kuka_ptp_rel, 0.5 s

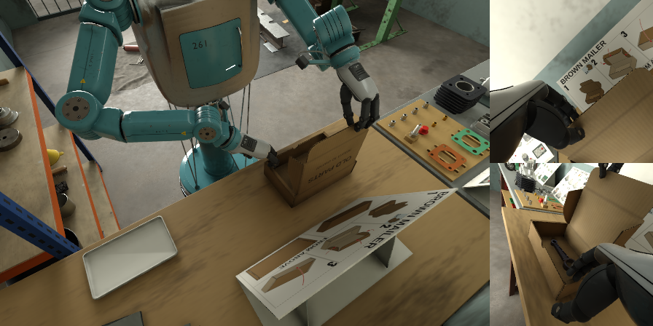R joints 69 37 -83 104 61 -43 34, 467 -23 82, -17 27 -95, 76 65 4, 51, tips 15 14 124, 21 80 126, 5 79 125. L joints 57 16 -32 106 10 -96 36, 606 151 257, 25 1 -97, -97 -5 -25, 8, tips 15 -34 124, 21 -58 125, 4 -56 125. Torso joints 294. Base. Camera 894 -293 722, -54 28 -80, 48 87 -3

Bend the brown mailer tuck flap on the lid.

R: PTP_REL {A1 -0.18, A2 -0.06, A3 -0.07, A4 -0.25, A5 -0.15, A6 0.20, A7 -0.18}
R: GRIP(51.1)
L: PTP_REL {A1 -4.03, A2 1.80, A3 -1.30, A4 4.95, A5 -4.81, A6 4.40, A7 2.00}
L: GRIP(0.0)
L: SET_thumb({thumb_x 0.2, thumb_y -6.5, thumb_z -1.3})
L: SET_index({index_x 0.0, index_y 7.0, index_z -1.2})
L: SET_middle({middle_x -0.1, middle_y 4.1, middle_z -1.4})
